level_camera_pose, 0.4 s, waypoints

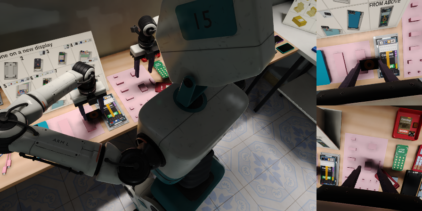R 14 739 725, 0 100 0, 85 0 53, 62. L -196 796 503, 0 100 -1, 84 0 54, 68. Base. Camera 1665, 10 81 58, 99 -12 0
R504685431500600500585500553062 L451699376500600499584500554068 B500500500

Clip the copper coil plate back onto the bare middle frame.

R504685431499600500585501553062 L467700385500600500585500553057
